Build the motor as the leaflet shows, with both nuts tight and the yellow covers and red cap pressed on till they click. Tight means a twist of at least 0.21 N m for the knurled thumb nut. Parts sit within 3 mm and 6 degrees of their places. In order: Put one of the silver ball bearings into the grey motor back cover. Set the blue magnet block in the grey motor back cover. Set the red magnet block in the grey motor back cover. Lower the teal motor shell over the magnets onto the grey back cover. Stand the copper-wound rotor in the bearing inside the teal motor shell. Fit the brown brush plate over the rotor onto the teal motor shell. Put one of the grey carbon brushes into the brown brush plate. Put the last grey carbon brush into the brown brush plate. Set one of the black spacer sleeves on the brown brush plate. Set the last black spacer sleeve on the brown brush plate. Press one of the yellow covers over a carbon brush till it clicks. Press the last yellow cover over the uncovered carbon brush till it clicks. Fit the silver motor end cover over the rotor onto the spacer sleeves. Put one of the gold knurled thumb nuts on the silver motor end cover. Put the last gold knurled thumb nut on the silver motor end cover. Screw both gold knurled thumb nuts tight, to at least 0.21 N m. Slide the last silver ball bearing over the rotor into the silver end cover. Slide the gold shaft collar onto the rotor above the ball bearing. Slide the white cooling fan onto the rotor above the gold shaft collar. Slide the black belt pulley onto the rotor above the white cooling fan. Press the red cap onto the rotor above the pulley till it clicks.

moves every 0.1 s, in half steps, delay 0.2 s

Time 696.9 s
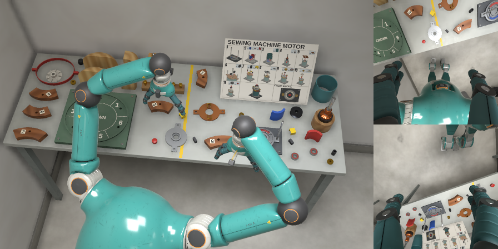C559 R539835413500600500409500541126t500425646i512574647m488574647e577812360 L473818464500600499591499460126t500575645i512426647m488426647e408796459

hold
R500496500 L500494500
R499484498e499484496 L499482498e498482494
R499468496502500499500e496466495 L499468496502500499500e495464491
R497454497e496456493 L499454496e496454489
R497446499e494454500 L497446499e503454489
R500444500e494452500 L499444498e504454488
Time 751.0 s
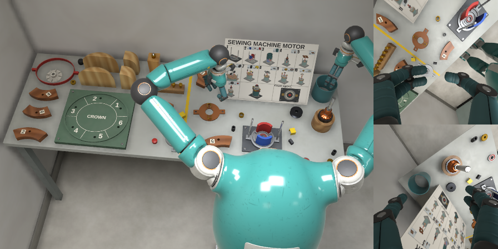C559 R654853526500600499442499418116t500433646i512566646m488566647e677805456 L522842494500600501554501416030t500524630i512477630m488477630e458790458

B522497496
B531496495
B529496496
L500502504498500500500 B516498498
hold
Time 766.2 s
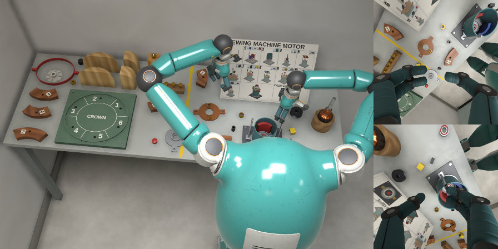C559 R598871487499600500442500418042t500470645i512531647m488528646e670805474 L526842507500600501553501415030t500524630i512477630m488477630e462790471

R550492515
R550490515
R550490515
R548490515
R548492515e529490471
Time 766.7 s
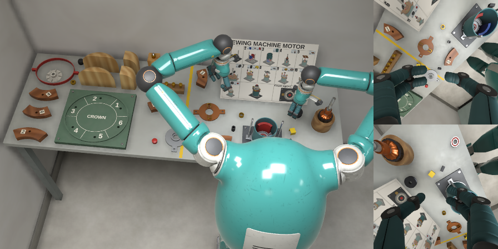C559 R613868492499600500442500418042t500470645i512529646m488528646e683805465 L526842507500600500553501415030t500524630i512477630m488477630e462790471

R550492515
R550490515
R548492515
R548490517
R550490517
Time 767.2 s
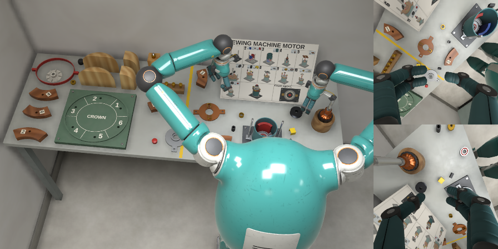C559 R626866496499600500442500418042t500470645i512529646m488528646e690803457 L526842507500600500553501415030t500524630i512477630m488477630e462789471

R550492515
R548492513
R548490515
R548490515
R550492515
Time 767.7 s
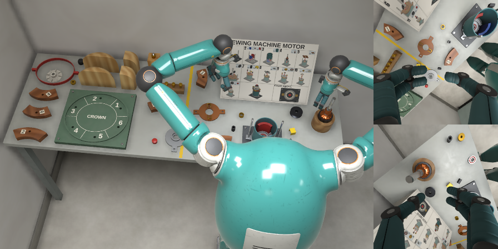C559 R639864499499600500442500418042t500470645i512529646m488528646e695803451 L526842507500600500553501415030t500524630i512477630m488477630e462789471

R548494515
R539512512
R527532509e505506493
R515556505e502514502
R504570502e502520504
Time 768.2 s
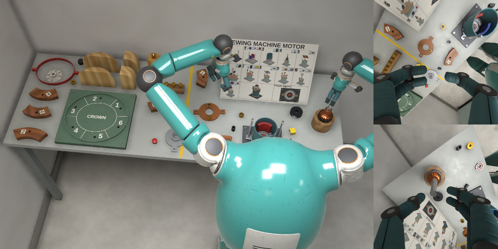C559 R650864503499600500442500418042t500470645i512529646m488528646e699804446 L526842507500600501553501415030t500524630i512477630m488477630e462789471

R500578500
R498574500500500500500
R498562500
R500542500
R500520500
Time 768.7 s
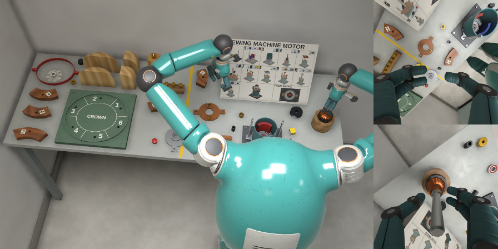C559 R651883503499600499442499418042t500470645i512529646m488528646e699810447 L526842507500600501553501415030t500524630i512477630m488477630e462789471

hold
R500500500
hold
Rt500504500i500496500m500496500
Rt500505500
Rt500505500i500495500m500495500
Rt500505500i500496500m500496500
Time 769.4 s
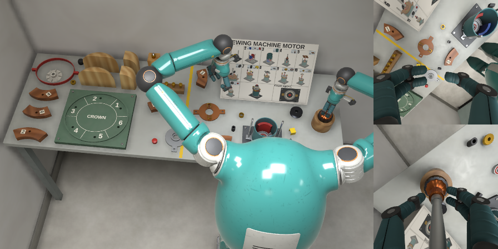C559 R652887503499600500442499418036t500473645i512527646m488526646e699812448 L526842507500600500553501415030t500524630i512477630m488477630e462790471

Rt500505500i500496500m500496500
Rt500505500i500496500m500496500
Rt500505500i500496500m500496500
Rt500501500i500496500m500495500
R500502500t500499500i500496500m500501500
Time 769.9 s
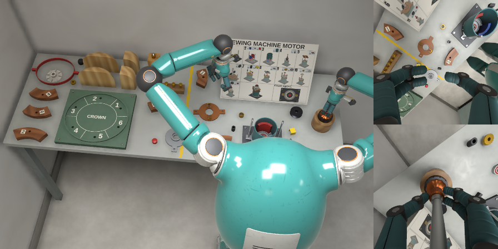C559 R652887503499600500442499418026t500479646i512522646m488521646e699812448 L526842507500600500553501415030t500524630i512477630m488477630e462790471

R500504500i500495500m500501500
Rt500507498i500497499m500495499
R500504500t500520492i500489495m500485495
Rt500522491i500487495m500484494
Rt500522490i500484494m500482493
R500502500t500523489i500483494m500481493
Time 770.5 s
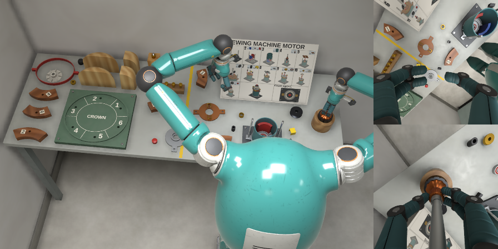C559 R652888503499600500442499418022t500480645i512518646m488520647e699813448 L526842507500600500553501415030t500524630i512477630m488477630e462790471

Rt500524489
R500504500t500525488i500482493m500479492
Rt500528485i500479491m500477490
Rt500531483i500477490m500474489
hold
R500502500
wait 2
R500490500
R500478500
R498454502
R498428502
R498410500
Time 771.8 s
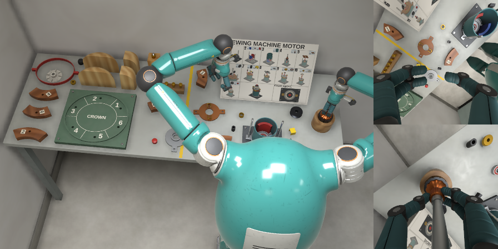C559 R652886503499600499442499418020t500482645i512518646m488520647e699813448 L526842507500600500553501415030t500524630i512477630m488477630e462790471

R494414501
R479434508
R457454516
R428460524e461488550
R406460524e448488562
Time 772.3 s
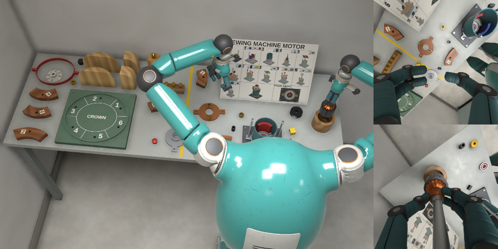C559 R649868505499600500442499418020t500482645i512518646m488520647e698806447 L526842507500600501553501415030t500524630i512477630m488477630e462789471

R395462515e440486562
R392464505e437484557
R393464493e437482551
R396468483e438482545
R398470470t500530484i500476489m500473487e440482538
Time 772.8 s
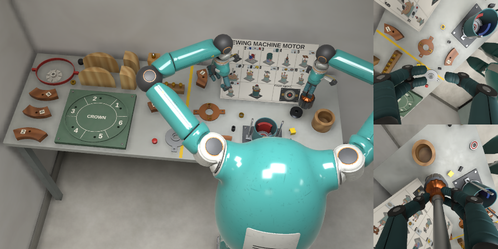C559 R620859509500600500442500418020t500482645i512518646m488520647e681802466 L526842507500600501553501415030t500524630i512477630m488477630e462789471

R399468460e441478532
R404472448500502502500e442478526
R411478437e444478522
R418480428e448478517
R430488425e449482515
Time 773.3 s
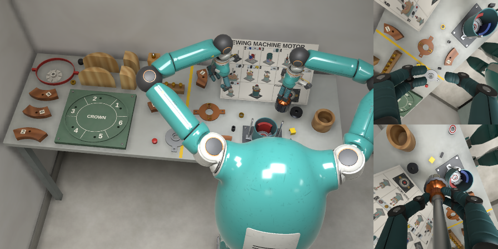C559 R595854499499600500442500419020t500482645i512518646m488520647e668799473 L526842507500600501553501415030t500524630i512477630m488477630e462790471

R449494435e461486510
R467504451e473492507
R483514474e486504505
R495518492e496508504
R500510500e500506502
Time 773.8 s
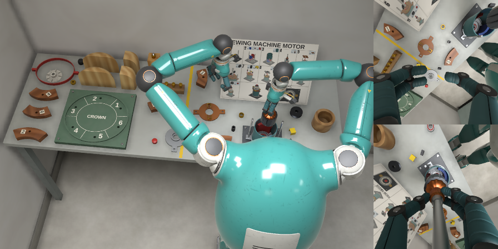C559 R580856482499600500441499419020t500482645i512518646m488519647e655796478 L526842507500600500553501415030t500524630i512477630m488477630e462789471

Re502502500
hold
hold
hold
hold
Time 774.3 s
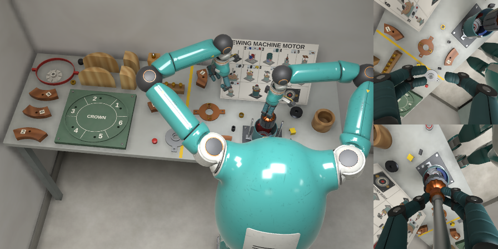C559 R580858482499600500441499419020t500482645i512518646m488519647e655797478 L526842507500600500553501415030t500524630i512477630m488477630e462789471

hold
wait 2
R502496500498498502500
R504504500499498506500
R504518500
R502528500
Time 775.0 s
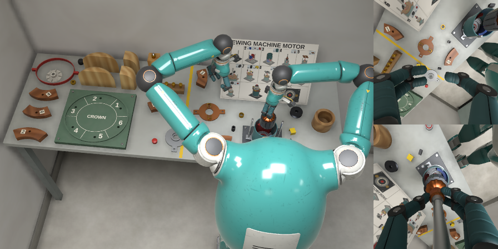C559 R580859482498600499442498418020t500482645i512518646m488519647e657799478 L526842507500600500553501415030t500524630i512477630m488477630e462789471

R500534500e499518506
R498534500e498516504
R500528498e498516504
R500516498e500510502
R502508498e500506502
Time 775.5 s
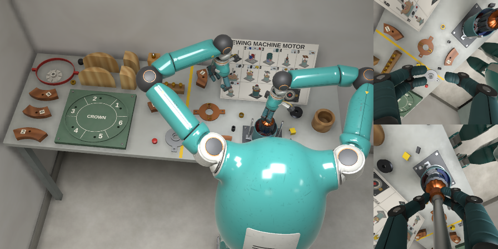C559 R581868483496600499442497418020t500482645i512518646m488519647e657804479 L526843507500600500553500415030t500524630i512477630m488477630e462790471

R500496500e500496498
Re500494498
Rt500529485m500472487
R500492498498500500500
R500494500
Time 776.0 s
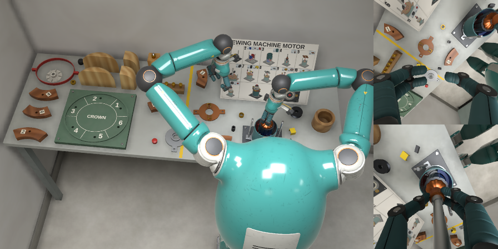C559 R581872483496600499442497418020t500482645i512518646m488519647e657805480 L526842507500600501553501415030t500524630i512477630m488477630e462789471

R500498500
R500502498
R500502498
R500502500
R500502500
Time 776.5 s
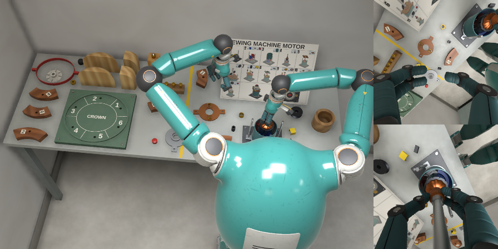C559 R581874482496600498442496418020t500482645i512518646m488519647e657807480 L526842507500600500553501415030t500524630i512477630m488477630e462790471

R500502500
R500502498
R500502498
R500500498
R500500500
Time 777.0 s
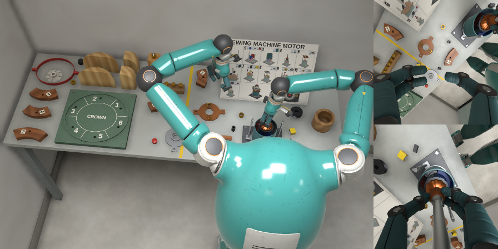C559 R581876482496600498442496418020t500482645i512518646m488519647e657808480 L526842507500600500553501415030t500524630i512477630m488477630e462790471

R500502500
R500502500
R500500500
R500500500
R500502498e500500500
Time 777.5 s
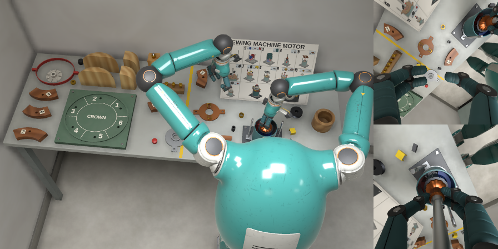C559 R581880482496600498442496418020t500482645i512518646m488519647e657810481 L526842507500600500553501415030t500524630i512477630m488477630e462790471

R500502498
R500502500
R502502500
R500500500
R500496500
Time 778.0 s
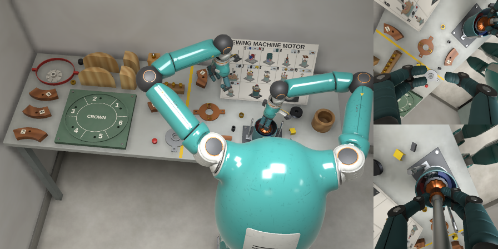C559 R581882482496600498442496418020t500482645i512518646m488519647e656812481 L526842507500600500553501415030t500524630i512477630m488477630e462790471

hold
hold
R500506498t500515494i500487495m500485494 L499518506500494500500
R500508498t500499500i500499500m500499500 L496538517498484500500
Rt500498500i500501500m500501500 L493562529496472500500
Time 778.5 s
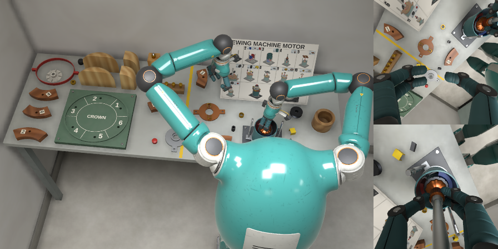C559 R581883482496600499442496418020t500482645i512518646m488519647e656813481 L526844507500600501554501416030t500524630i512477630m488477630e462790471

Rt500498500i500503500m500503500 L492578537496464500500
R502498500t500497500i500504500m500504500 L490586539498458500500
R502486500t500493500i500508500m500507500 L490588539498452500500e508530519
R500476498 L490588539496450500500e512528521
R500466498m500503500 L490590539496450500500
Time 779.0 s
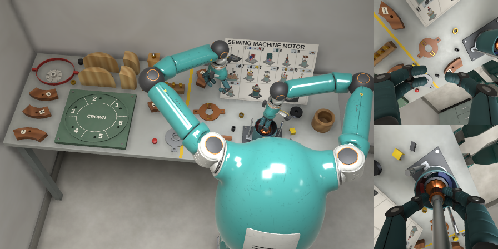C559 R581883482496600498442496418028t500477645i512521646m488523647e657813481 L524862515499600497577498436030t500524630i512477630m488477630e463797475

R502450500e501466494 L490592539496450502500
R500432500e503454492 L490590539496450504500
R500422500e503452490 L492590537496454504500
R502420500t500503500i500496500m500495499 L491592533498460502500
R508430501t500504500 L493584529500468502500
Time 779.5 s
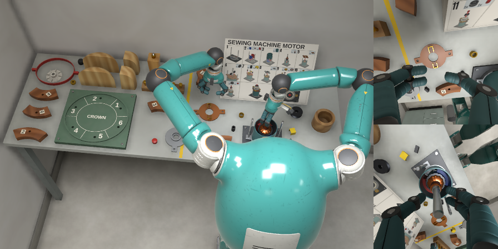C559 R581869482496600498442496418039t500472645i512527646m488527647e657805479 L521887526499600492598499478030t500524630i512477630m488477630e468807482

R518448502500502500500m500495500 L494576521498476502500
R545458509500504500500t500504500i500496500m500496500 L497556510
R572464517500504498500i500498500m500498500 L500534504502496500500
R588470517500506498500t500513496i500490497m500490497 L502516500
R594472518502506498500t500504499i500497499m500497499e577488450
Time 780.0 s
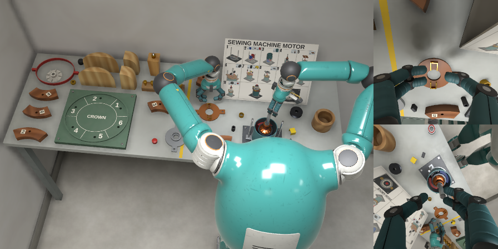C559 R588854484496600499441497420028t500477645i512523646m488522646e662796475 L519907532500599490600500501030t500524630i512477630m488477630e474819487

R595474520502506498500t500513496i500490497m500489497e571488446
R597478522500508496500t500494503i500503502m500504502
R597480520500508498500
R597480520500508498500
R590482519500506498500t500497501
